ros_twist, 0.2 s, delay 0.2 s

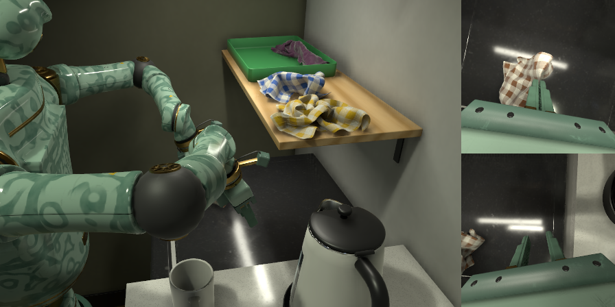R 528 -88 127, 37 7 -92, 21 -98 0, 32. L 476 143 90, 37 -1 -93, -3 -100 0, 2. Base. Camera 348 -768 679, 18 86 -48, 98 -21 -1

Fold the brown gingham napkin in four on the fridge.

right_twist: {linear: {x: 0.000, y: 0.000, z: 0.000}, angular: {x: 0.00, y: 0.00, z: 0.00}}
right_gripper: {position: 0.032}
left_twist: {linear: {x: 0.005, y: -0.063, z: -0.062}, angular: {x: 0.00, y: 0.00, z: 0.00}}
left_gripper: {position: 0.000}
cmd_vel: {linear: {x: 0.000, y: 0.000}, angular: {z: 0.00}}
